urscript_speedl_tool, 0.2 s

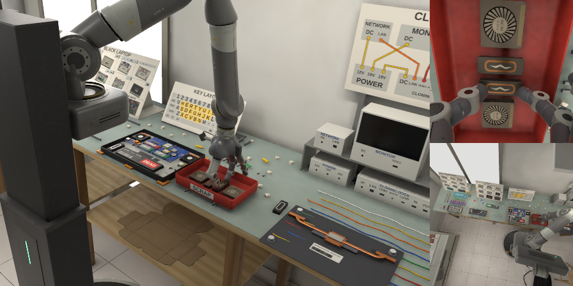R 65 724 1169, 0 100 0, 62 0 79, 44, tips 0 -33 176, 30 104 172, 0 34 178, -30 101 173. Base. Camera 768, 2 45 89, 100 -6 0

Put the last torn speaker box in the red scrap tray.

speedl(in_tool([0.000, 0.000, 0.000, 0.00, 0.00, 0.00]), a=5)
rq_move(170)
set_thumb([0.000, -0.075, 0.014])
set_index([0.000, 0.017, -0.013])
set_middle([0.000, 0.100, 0.025])
set_ring([0.000, 0.042, -0.036])
set_base([0.000, 0.000, 0.00])
